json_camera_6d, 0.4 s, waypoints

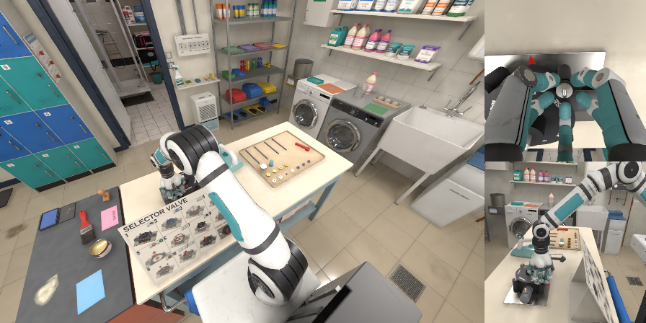R -357 169 913, -1 72 69, -93 -26 26, 34, tips 0 -25 146, 24 -7 146, 14 20 146, -15 21 146, -23 -7 146. Base. Head -33 44. Camera 856, 0 -71 -70
{"arm": {"position": [-0.357, 0.169, 0.913], "rotation": [-0.371, 0.643, -0.670, -0.929, -0.261, 0.263], "gripper": 0.034, "thumb": [0.000, -0.025, 0.146], "index": [0.024, -0.007, 0.146], "middle": [0.014, 0.020, 0.146], "ring": [-0.015, 0.021, 0.146], "little": [-0.023, -0.007, 0.146]}, "base": [0.000, 0.000, 0.000], "head": [-0.584, 0.776]}

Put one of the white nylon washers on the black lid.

{"arm": {"position": [-0.356, 0.167, 0.912], "rotation": [-0.371, 0.643, -0.671, -0.929, -0.261, 0.264], "gripper": 0.036, "thumb": [0.000, -0.024, 0.146], "index": [0.024, -0.007, 0.146], "middle": [0.015, 0.021, 0.146], "ring": [-0.017, 0.024, 0.147], "little": [-0.024, -0.007, 0.146]}, "base": [0.000, 0.000, 0.000], "head": [-0.584, 0.776]}
